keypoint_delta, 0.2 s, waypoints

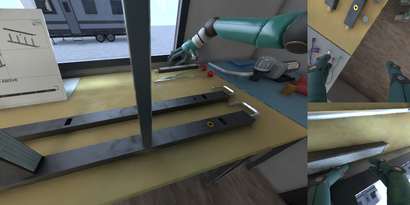R 120 212 621, -59 75 29, -77 -44 -46, 48, tips 0 -33 146, 12 32 147, -12 32 147. L -572 91 -147, -18 98 12, 69 21 -69, 126, tips 0 75 145, 12 -74 147, -12 -74 147. Base. Head -40 40. Camera 253, 0 64 77, 100 0 0

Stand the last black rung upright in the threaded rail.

R503501491504502502497498498t500500500i500500500m500501500 L500500500i500500500m500500500 B500500500
